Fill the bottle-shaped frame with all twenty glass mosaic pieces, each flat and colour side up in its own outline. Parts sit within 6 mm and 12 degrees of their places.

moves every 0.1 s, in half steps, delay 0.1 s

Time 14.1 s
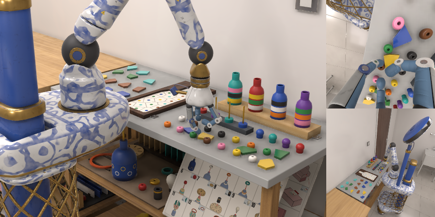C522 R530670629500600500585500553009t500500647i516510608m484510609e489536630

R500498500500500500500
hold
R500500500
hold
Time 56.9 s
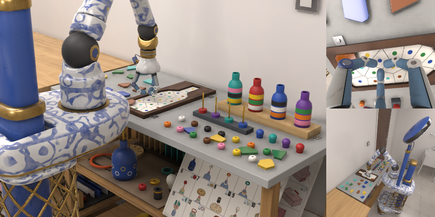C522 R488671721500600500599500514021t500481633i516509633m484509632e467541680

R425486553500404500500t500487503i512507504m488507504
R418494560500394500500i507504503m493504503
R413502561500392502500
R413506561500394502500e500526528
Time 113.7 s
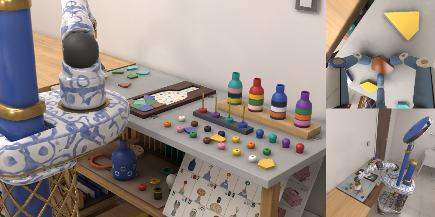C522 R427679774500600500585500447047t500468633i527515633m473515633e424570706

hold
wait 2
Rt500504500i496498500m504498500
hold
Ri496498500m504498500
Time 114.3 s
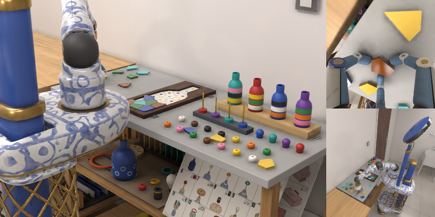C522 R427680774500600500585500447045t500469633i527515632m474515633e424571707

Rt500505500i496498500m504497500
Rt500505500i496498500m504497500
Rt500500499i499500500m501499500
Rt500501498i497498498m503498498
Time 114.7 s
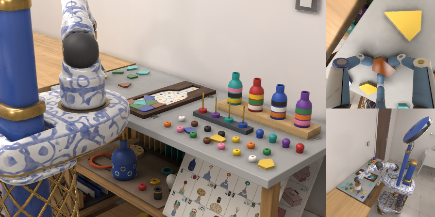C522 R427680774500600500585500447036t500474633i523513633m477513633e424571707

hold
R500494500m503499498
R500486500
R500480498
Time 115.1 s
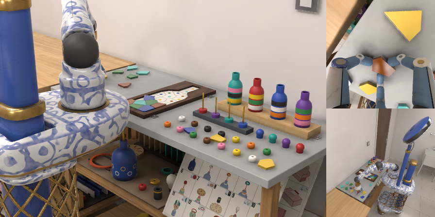C522 R427679774500600500585500447036t500473632i523513632m478512632e424571707

R502474498
R509464493
R522458485
R553468466500502500500
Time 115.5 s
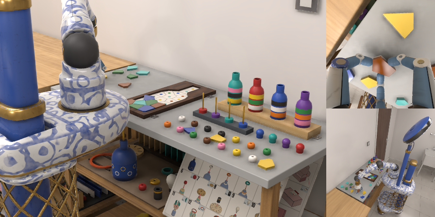C522 R427674774500600500585500447036t500473632i523513632m478513632e424567705

R581486448500506500500
R599496432498508500500
R608498427498508500500
R610498425498508500500
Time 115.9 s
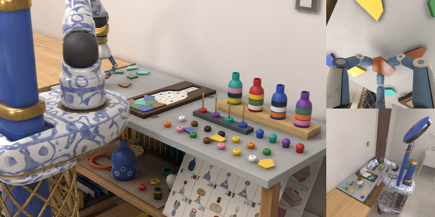C522 R443670763500600500583501444036t500473632i523513632m478513632e431557700

R612498426498508500500
R610500427500506498500
R610500425500508498500
R610502425498508500500
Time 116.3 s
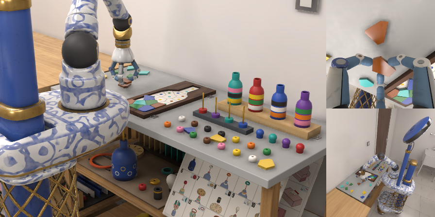C522 R467670747500600500580501440036t500473632i523513632m478513632e443549694

R610504427498508500500
R610508427498508500500
R608512427500508500500
R604512431500506498500
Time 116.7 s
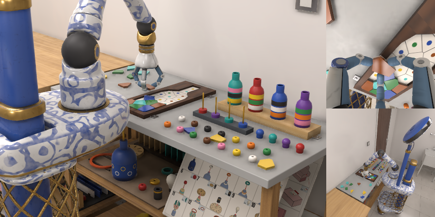C522 R490671731499600500576500435036t500473632i523513632m478513632e457546689

R591510439498506498500
R562508458
R535504478500502500500
R513500492
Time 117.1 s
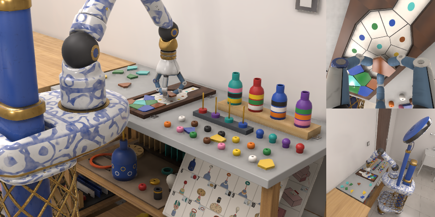C522 R509673718500600500573500432036t500473632i523513632m478513632e469547686

hold
R500500500
R500500500
hold
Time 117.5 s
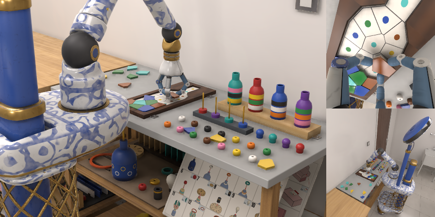C522 R511674717500600500573500432036t500473632i523513632m478513632e470547685

R498502500500498498500
R498506498501496496500
R498508498
R500508500
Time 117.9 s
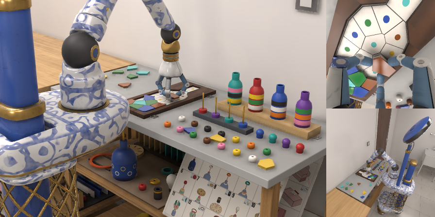C522 R510674716501600500574499433036t500473632i523513632m478513632e470547685

R502510500
R502512500
R500510500
R500506500
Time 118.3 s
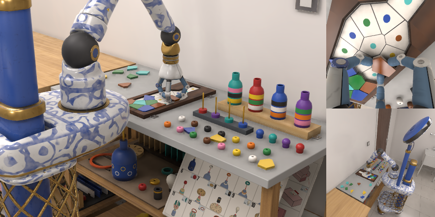C522 R511677717501600500574499433036t500473632i523513632m478513632e470549686

hold
R500500500
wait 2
Rt500501500i498499499m502500499
Rt500501500i499500500m501500500
Rt500499500i501500500m499500500
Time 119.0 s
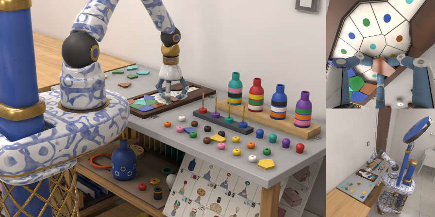C522 R510677717501600500574499433036t500473632i523513632m478513632e471549687

Rt500498500i502501500m498501500
Rt500497500i502501500m498501500
Rt500497500i502502500m497502500
R500496500t500497500i503502500m497502500
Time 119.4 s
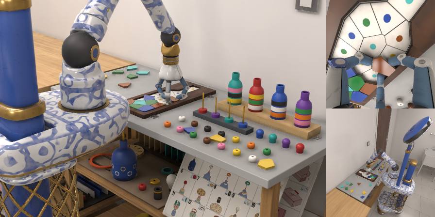C522 R510677717501600500574499433040t500471632i524514633m476514633e471549687

R500490500
R500482498
R503474492
R513452474500502500500
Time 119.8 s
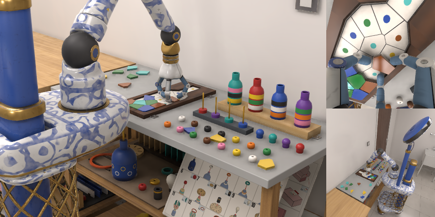C522 R510675717501600500574499433047t500468632i527516633m473515633e470548686

R524430451500506500500
R539420420500510502500
R551420398500514502500
R559434387500516500500
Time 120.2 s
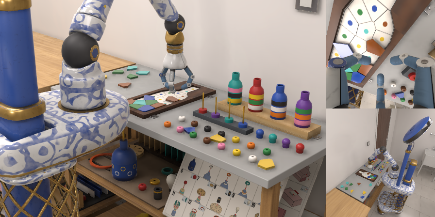C522 R515662706501600501572499430047t500468632i527516633m473515633e468539676

R559452385498514500500
R559476385498514502500
R561492385498516502500
R561500385498516500500
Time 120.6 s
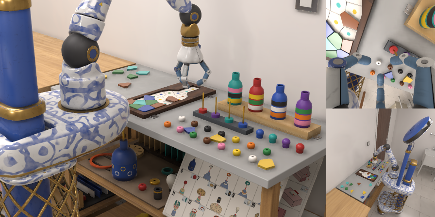C522 R528651682501600501564500423047t500468632i527516633m473515633e471533662

R559500385498514500500
R559502385500514500500
R559506385500516500500
R559518385498516500500
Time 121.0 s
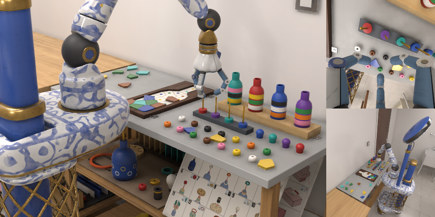C522 R540652657500600501555500416047t500468632i527516633m473515633e479534655

R559528387498514500500
R559534387500514500500
R559536385500516498500
R559536385498516498500
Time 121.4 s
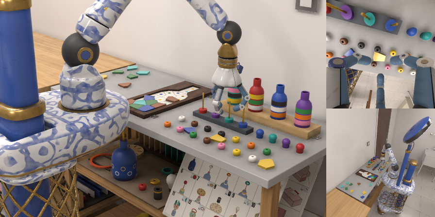C522 R553657632499600501545501411047t500468632i527516633m473515633e493541647

R559536387498514498500
R559536387498514498500
R559536387500514498500
R554536394500514498500
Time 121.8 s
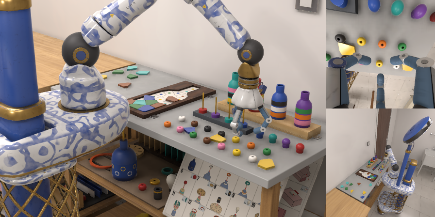C522 R565665607499600500534500406047t500468632i527516633m473515633e507553636

R548532407498512498500
R534522438498508498500
R518512468498504498500
R507504489
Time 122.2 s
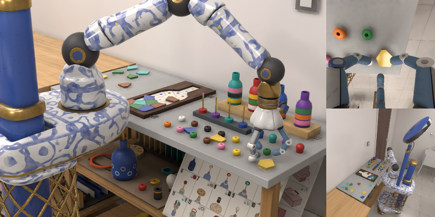C522 R574671587499600500526500404047t500468632i527516633m473515633e515567624

hold
hold
R500500502
hold
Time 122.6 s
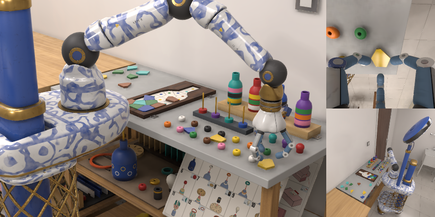C522 R575672586500600500526500403047t500468632i527516633m473515633e516568623

hold
R500506498t500498502i503502503m497502503
R500516498502500500500
R502524498t500498502
R502526498
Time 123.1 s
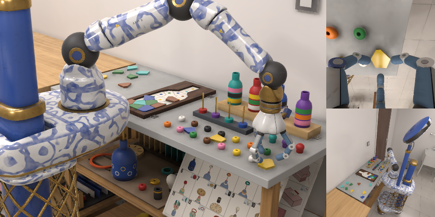C522 R575674585500600500526500403051t500467634i529517635m471517635e516569623

R500520500
R500514500
R500506500
hold
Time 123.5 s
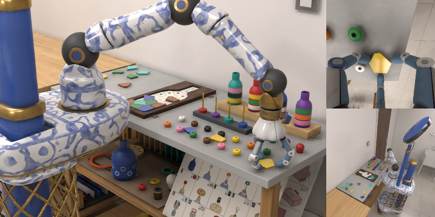C522 R575678585500600501526501403053t500466635i530518636m470517635e517572622

hold
R500502500t500503499i497498497m502499497
R500504500t500506498i495497497m504498497
R500504500m504498498
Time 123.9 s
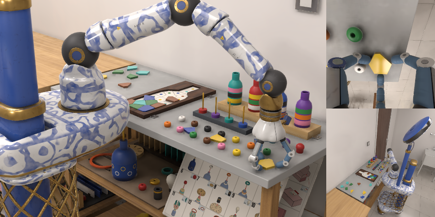C522 R575679585500600501526500403050t500468634i529517634m471517634e517572622

R500504500t500502499i496498499m504498499
Rt500496501i499499499m500500499
Rt500498501i496498498m502498499
hold
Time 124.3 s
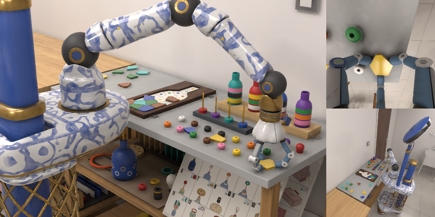C522 R576679585500600500526500403046t500469634i526515633m473516633e517572622

Rt500502499i496498499m504498499
R500494500
R500486500
R500480500
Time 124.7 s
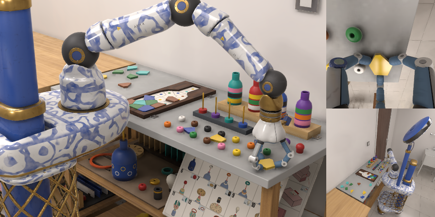C522 R576679585500600501526501403044t500469633i525514632m473514632e517572622

R500478502500500502500
R495468505499496504500
R486458514499488506500
R463466536501472506500
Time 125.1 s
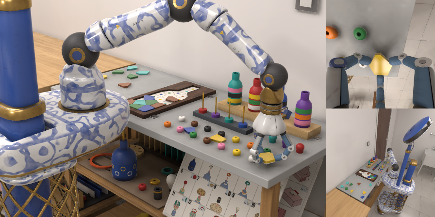C522 R575673586498600500528501404044t500469633i525514632m473514633e516569623

R440484557503454504500i496499498
R424494575503438504500
R414496586503430504500
R412498591505428505500
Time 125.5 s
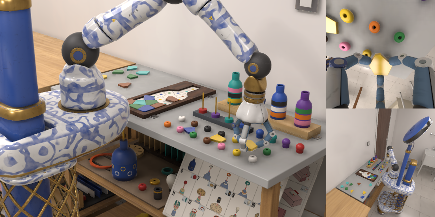C522 R562670599495600501561503420044t500469633i525514632m473514633e510557628

R414500592505428505500
R418500592505428505500
R419500596507426505500
R421500597507426505500
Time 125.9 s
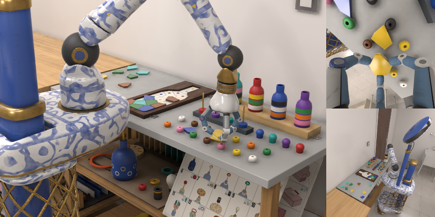C522 R544669619493600501593507463044t500469633i525514632m473514633e500545634

R427500599507428505500
R430500602509428505500
R436500603509428505500
R440500603509428505500
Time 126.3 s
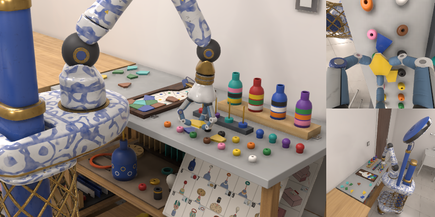C522 R528670641489599501598510517044t500469633i525514632m473514633e492539639

R444500608509428505500
R447500610512428504500
R453498611512430504500m504499498
R457498613512430504500
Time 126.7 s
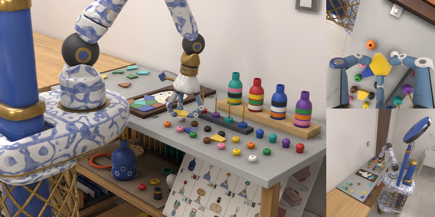C522 R517670664486599501575510566044t500469633i525514632m473514633e488537646

R459500616514428504500
R463504618514428504500
R467506619514430504500
R469508619516430504500
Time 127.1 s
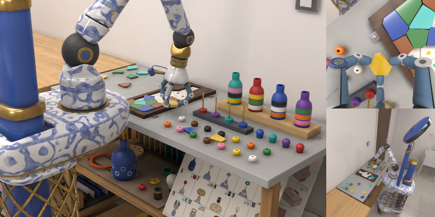C522 R509670689483599501530504595044t500469633i525514632m473514632e488540654

R471508619516430504500
R474508612514436502500
R480508596514446502500
R486504565510464501500
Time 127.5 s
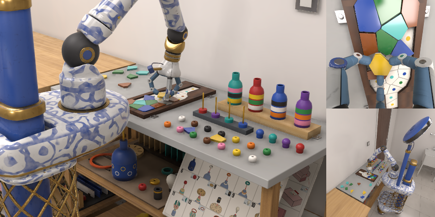C522 R503672714480598501481495598044t500469633i525514632m473514632e492547665

R494502533506480501500
R498500512
hold
R500498500
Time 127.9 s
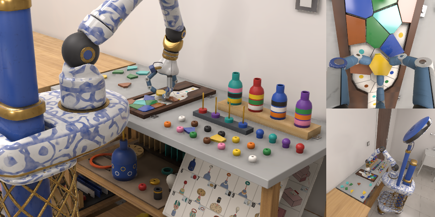C522 R501673721479598502468491594044t500469633i525514632m473514632e493551669

hold
R500500498502500500500
R499502496504498501500
R497506494504498501500
R497508496
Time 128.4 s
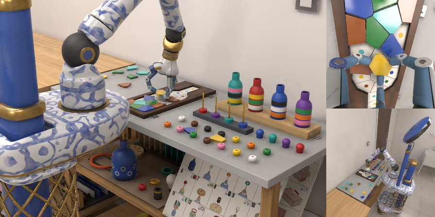C522 R501673721479598503468490594044t500469633i525514632m473514632e494551668

R498508498502500500500
R500510500
R500512500
R500510500
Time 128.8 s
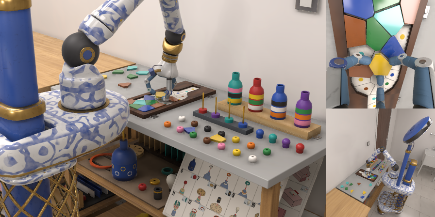C522 R501675720479598505467488594044t500469633i525514632m473514632e495552668

R500506500
Ri496499498
hold
hold
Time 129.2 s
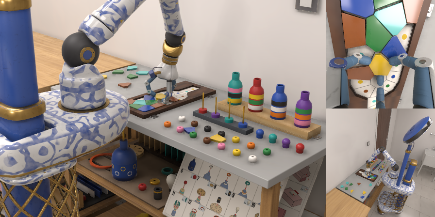C522 R501676720479598505467488594044t500469633i525514632m473514632e495553668

Rt500501500i498500499m502499499
Rt500501500i500500501m501500500
Rt500499500i501500500m499501500
R500498500t500498502i501501500m499501501
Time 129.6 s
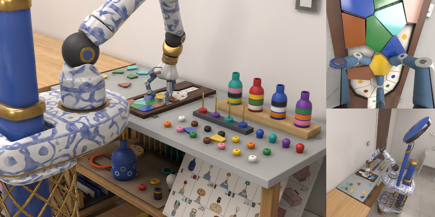C522 R501676720479598505467488594045t500469634i526514633m473515632e495553668

R500496500t500498503i501501499m499501501
R498494500t500499501i501501500m499501502
R494496499i503502502
R492500501m499501501
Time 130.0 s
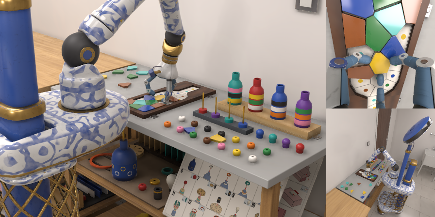C522 R500676720479598505467488594048t500467636i527515632m471516634e495552668

R492500501
R492498501t500499500i501501501
R496492499
R500486500
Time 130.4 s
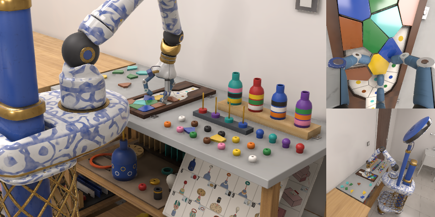C522 R499675721479598505467488594051t500467635i529517634m471516634e494552668

R502484500
R500484500
R494480499498504498500
R486478500495514493500
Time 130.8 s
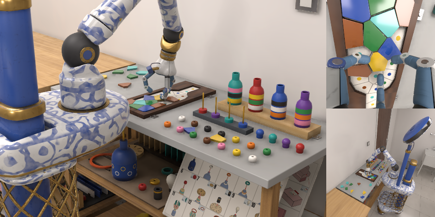C522 R499672720479598505468488594051t500466635i529517634m471517634e493550667

R467484504491538491500
R445494503487562490500
R429500503485582492500
R419500504485594494500
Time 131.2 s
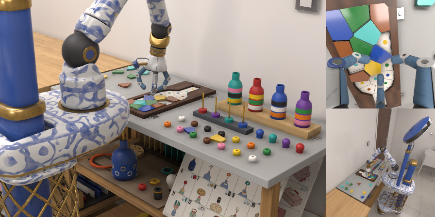C522 R490669721487599503501497600051t500466635i529517634m471517634e483544671

R415500505487600494500
R415500505489602494500
R417502503491600495500
R415506503491602495500
